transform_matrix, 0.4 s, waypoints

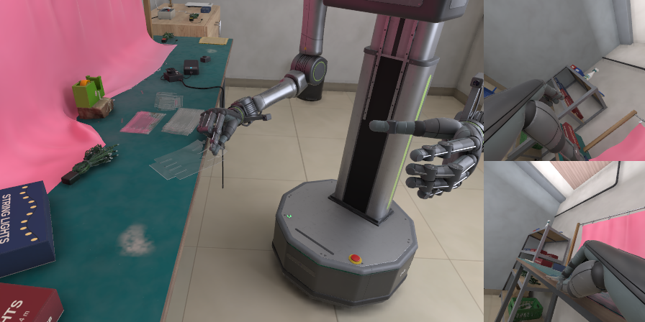R 607 -133 761, 74 44 -51, 57 -1 82, 0, tips 18 47 149, 19 64 150, 7 52 87, -12 48 77, -25 47 69. L 637 343 989, 76 -64 3, -64 -76 -11, 114, tips 18 13 147, 25 -124 148, 5 -124 149, -15 -125 145, -33 -123 122. Camera 1132 518 1232, -59 -61 -52, -73 68 3
right matrix: -0.358 0.573 0.737 0.607 0.897 -0.009 0.443 -0.133 0.261 0.819 -0.511 0.761; gripper: 0.000; thumb: 0.018 0.047 0.149; index: 0.019 0.064 0.150; middle: 0.007 0.052 0.087; ring: -0.012 0.048 0.077; little: -0.025 0.047 0.069
left matrix: -0.088 -0.638 0.765 0.637 -0.066 -0.762 -0.644 0.343 0.994 -0.107 0.025 0.989; gripper: 0.114; thumb: 0.018 0.013 0.147; index: 0.025 -0.124 0.148; middle: 0.005 -0.124 0.149; ring: -0.015 -0.125 0.145; little: -0.033 -0.123 0.122

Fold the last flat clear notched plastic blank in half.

right matrix: -0.336 0.645 0.687 0.609 0.855 -0.097 0.510 -0.133 0.396 0.758 -0.518 0.792; thumb: 0.019 0.057 0.146; index: 0.021 0.054 0.147; middle: 0.007 0.052 0.081; ring: -0.012 0.048 0.072; little: -0.025 0.047 0.065
left matrix: -0.089 -0.638 0.765 0.637 -0.067 -0.762 -0.644 0.343 0.994 -0.109 0.025 0.989
